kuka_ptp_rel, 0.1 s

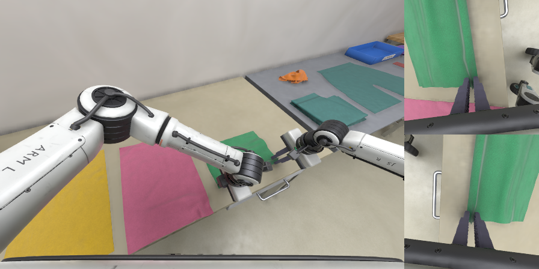R joints 50 65 -71 104 -116 61 -72, 473 -317 819, 26 11 -96, 89 37 28, 12. L joints 83 -10 -115 91 69 -77 41, 371 -75 820, 26 11 -96, -88 -37 -29, 11. Torso joints 409. Base. Head 0 50. Camera 148 0 1373, 64 0 -77, 0 -100 0

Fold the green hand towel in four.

R: PTP_REL {A1 0.25, A2 0.03, A3 0.09, A4 -0.13, A5 0.70, A6 0.58, A7 -0.32}
R: GRIP(20.5)
L: PTP_REL {A1 -0.12, A2 0.45, A3 0.19, A4 0.02, A5 0.17, A6 0.46, A7 -0.50}
L: GRIP(19.7)
